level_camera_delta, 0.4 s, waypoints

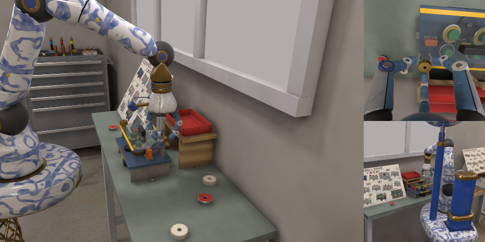R -51 371 790, 1 100 0, 7 0 100, 38, tips 0 -27 146, 23 14 146, -24 14 146. Base. Camera 502, 1 37 93, 100 -2 0

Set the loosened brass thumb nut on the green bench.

R500500501502610500502t500499500i501501500m500500500 B500500500
